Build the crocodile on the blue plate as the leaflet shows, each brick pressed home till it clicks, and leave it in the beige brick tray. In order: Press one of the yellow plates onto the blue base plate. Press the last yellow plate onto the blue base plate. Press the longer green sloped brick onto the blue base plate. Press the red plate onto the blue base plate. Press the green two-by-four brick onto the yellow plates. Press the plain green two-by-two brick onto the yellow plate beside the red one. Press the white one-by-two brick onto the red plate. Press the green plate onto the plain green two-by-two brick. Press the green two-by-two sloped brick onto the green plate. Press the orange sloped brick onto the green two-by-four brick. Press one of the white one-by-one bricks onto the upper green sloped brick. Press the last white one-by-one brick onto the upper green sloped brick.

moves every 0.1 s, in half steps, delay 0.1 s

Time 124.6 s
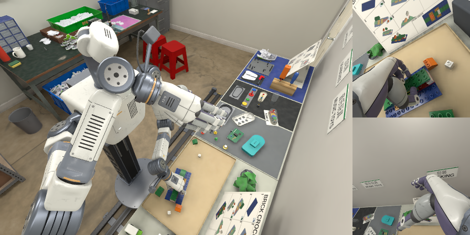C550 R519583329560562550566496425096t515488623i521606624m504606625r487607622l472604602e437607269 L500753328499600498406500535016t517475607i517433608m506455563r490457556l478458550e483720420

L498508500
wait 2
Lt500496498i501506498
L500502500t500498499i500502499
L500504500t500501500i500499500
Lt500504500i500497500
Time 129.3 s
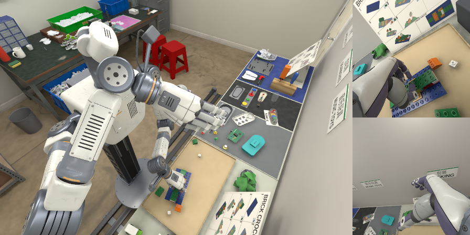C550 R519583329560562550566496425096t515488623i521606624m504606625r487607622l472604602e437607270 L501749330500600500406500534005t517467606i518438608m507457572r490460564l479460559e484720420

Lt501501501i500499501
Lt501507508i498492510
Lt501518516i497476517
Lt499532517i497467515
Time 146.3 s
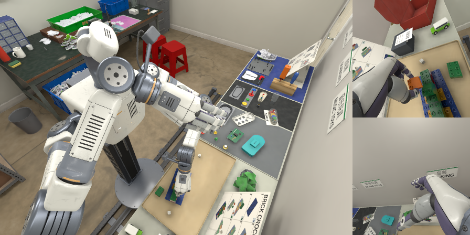C550 R519583329560562550566496425096t515488623i521606624m504606625r487607622l472604602e437607269 L504740326501600500520500598016t515475624i515434625m507455563r490458556l478458551e536684427

L503500519500544500500
L501500518500544500500
L501498516500542500500
L501500516500542500500
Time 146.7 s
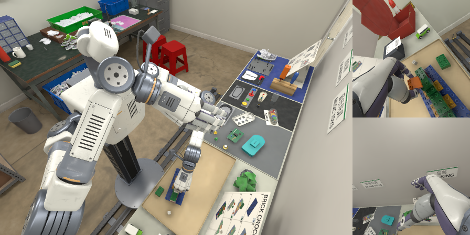C550 R519583329560562550566496425096t515488623i521606624m504606625r487607622l472604602e437607269 L505740329500600500547500588016t515475624i515434625m507455563r490458556l478458551e539679428

L501500518500544500500
L501500518500546500500
L501500516500544500500
L501500516500544500500
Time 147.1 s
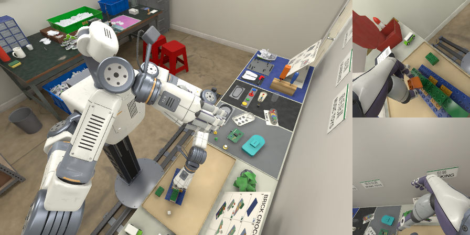C550 R519583329560562550566496425096t515488623i521606624m504606625r487607622l472604602e437607269 L505740333500600499570500572016t515475624i515434625m507455563r490458556l478458551e541677427

L501500518502544500500e503492482
L501500518500544500500e503490480
L501500518500544500500
L501500518500544500500
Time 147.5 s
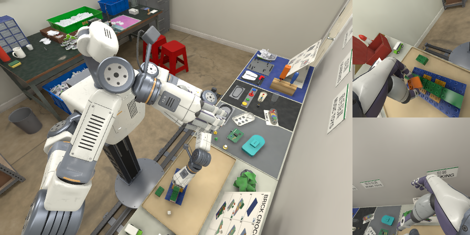C550 R519583329560562550566496425096t515488623i521606624m504606625r487607622l472604602e437607269 L505740336500600500587500549016t515475624i515434625m507455563r490458556l478458551e541675424

L503500519500544500500
L503500517500542500500
L501500516500542500500
L501500516502544500500
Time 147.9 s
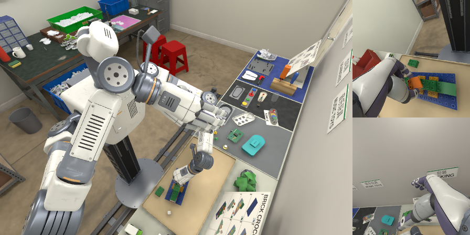C550 R519583329560562550566496425096t515488623i521606624m504606625r487607622l472604602e437607269 L506740340500600499597500523016t515475624i515434625m507455563r490458556l478458551e541675420

L501500518502544500500
L501502518500544500500
L501504518500544500500
L501510516500542498500e498492473
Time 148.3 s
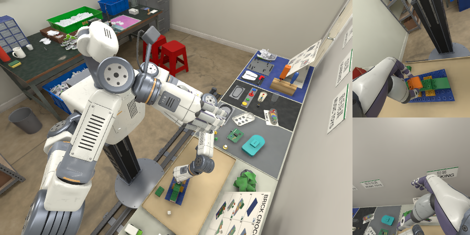C550 R519583329560562550566496425096t515488623i521606624m504606625r487607622l472604602e437607269 L506740343500600499600500494016t515475624i515434625m507455563r490458556l478458551e540674416

L502516514500538498500
L500526512500530500500
L501538508502520500500t503481495r500499500
L501536504
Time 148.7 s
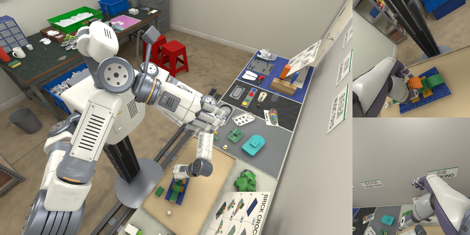C550 R519583329560562550566496425096t515488623i521606624m504606625r487607622l472604602e437607269 L506742346500600499595500469016t515475624i515434625m507455563r490458556l478458551e539674412

L500522502
hold
hold
hold
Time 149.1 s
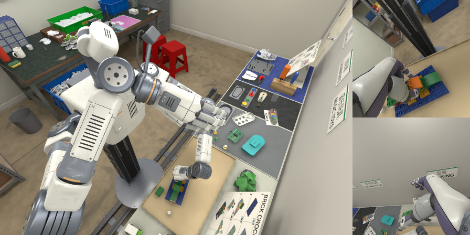C550 R519583329560562550566496425096t515488623i521606624m504606625r487607622l472604602e437607269 L506747346500600500594500466016t516475624i515434625m507455563r490457556l478458551e538676410

L500500500498500500500t501486496i501513496
L500502498496502499500t500495499i500504499
L498504498496504499500t500499500i501500500
L498506500t500499500i501501500
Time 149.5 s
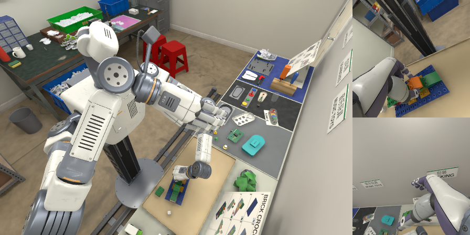C550 R519583329560562550566496425096t515488623i521606624m504606625r487607622l472604602e437607269 L506747346500600498594499465016t516475624i515433625m507455563r490457556l478458551e538676411

L498508500t500499500
L500508500t500499500
L500508500t499494499i500505499m500501511r500503510l501503509
L500508500t501480495i502518495m500501509r500502508l501502507
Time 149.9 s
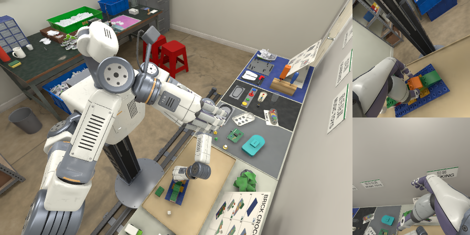C550 R519583329560562550566496425096t515488623i521606624m504606625r487607622l472604602e437607269 L506749346500600498593499464018t516477625i516433625m507455563r490457556l478458551e537677411

L500508500t502468489i504529488m500500504r500501504l501501503
L500510502t503465486i506533485m500500497r500500497l501499498
L501514504i504533485r500500497
L503518507m500500497r500500497l500500498
